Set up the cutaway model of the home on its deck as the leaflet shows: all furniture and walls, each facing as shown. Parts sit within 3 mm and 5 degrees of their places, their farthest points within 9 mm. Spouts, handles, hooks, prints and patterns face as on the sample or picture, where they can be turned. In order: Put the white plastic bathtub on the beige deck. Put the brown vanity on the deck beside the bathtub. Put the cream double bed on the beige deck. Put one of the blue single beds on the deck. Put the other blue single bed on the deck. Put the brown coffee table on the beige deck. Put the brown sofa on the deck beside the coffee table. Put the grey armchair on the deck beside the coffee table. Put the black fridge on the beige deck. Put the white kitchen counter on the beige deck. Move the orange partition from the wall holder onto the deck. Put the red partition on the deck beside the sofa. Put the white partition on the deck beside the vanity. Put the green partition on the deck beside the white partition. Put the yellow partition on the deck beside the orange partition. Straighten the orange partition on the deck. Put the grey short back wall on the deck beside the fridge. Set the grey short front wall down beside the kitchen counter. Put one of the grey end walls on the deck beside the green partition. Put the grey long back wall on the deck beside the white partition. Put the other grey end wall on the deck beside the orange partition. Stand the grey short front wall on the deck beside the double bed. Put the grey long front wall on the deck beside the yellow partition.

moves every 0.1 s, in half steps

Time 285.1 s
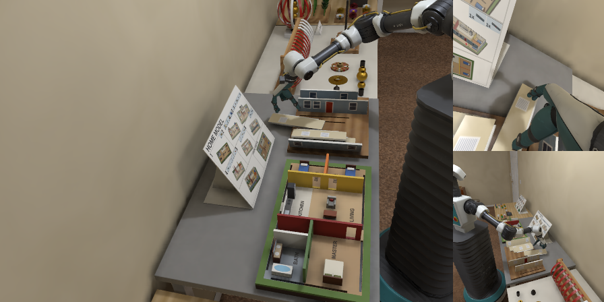C539 R538744622529594480422535552092t515493625i523600625m507600625r490540566l478539560e622665630

R506500501507538507500
R507500503507540507500
R504500502507540507500
R504500502507540507500
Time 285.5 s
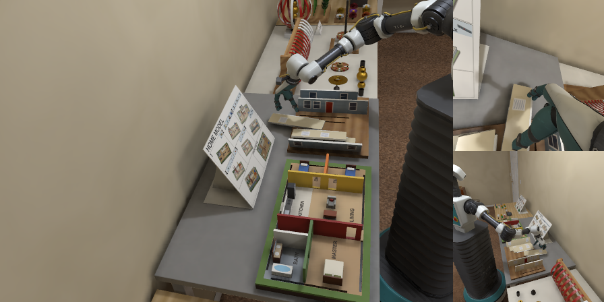C539 R538745623518596478438528573092t515493625i523600625m507600625r490540566l478539560e624668630

R504500502509538506500
R506500501509538503500
R506500501509540503500
R503500501509540503500
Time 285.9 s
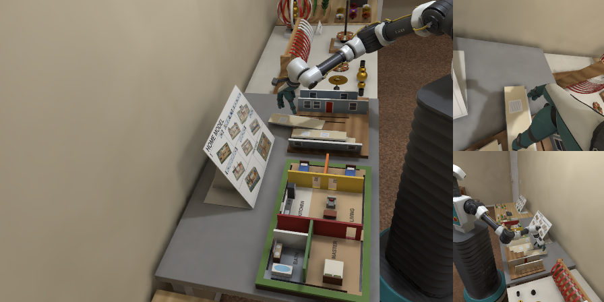C539 R539746624509598481460521589092t515493625i523600625m507600625r490540566l478539560e624675625

R503502501509538503500
R503502501509538503500
R503502501511538502500
R503500501511538502500
